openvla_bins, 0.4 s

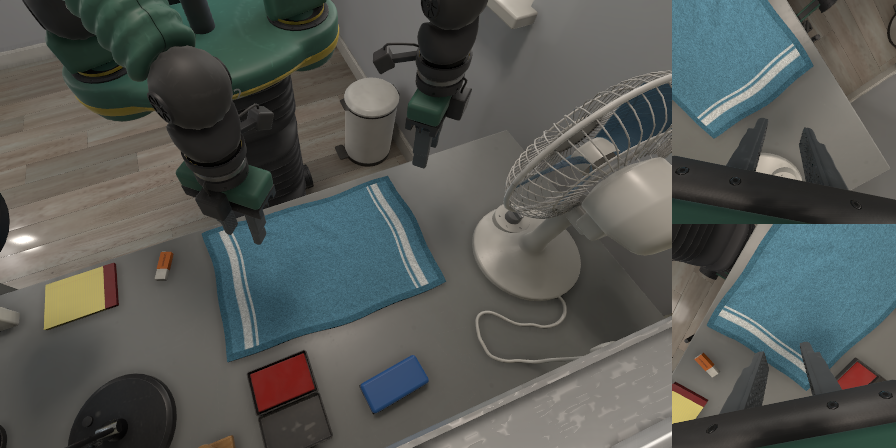R -146 9 537, -4 52 86, 94 31 -14, 40. L 159 -131 596, 11 47 88, 48 -80 37, 40. Base. Camera 655, -2 -47 -88

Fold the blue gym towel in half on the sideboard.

106 204 129 120 166 208 93 132 210 132 121 98 51 92 128 128 128
